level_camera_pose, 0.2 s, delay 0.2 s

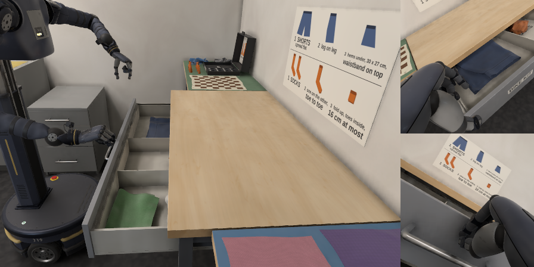R -333 538 968, 72 66 21, 67 -74 6, 0, tips 14 36 124, 19 46 124, 6 44 68, -10 41 61, -22 40 55. L -399 379 1413, 2 95 -32, -97 9 21, 34, tips 15 -13 124, 15 -80 125, 7 -44 74, -10 -41 66, -21 -39 59. Base. Camera 624, 2 45 89, 100 -4 0
R417635492572566521567426506000t500500500i500500500m500500500r500500500l500500500 L400595603502595468403509521034t500500500i500500500m500500500r500500500l500500500 B500500500

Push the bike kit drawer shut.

R430635493572566521567426506000t500505498i500506501l501500501 L400595603502595468403509521035l501500499
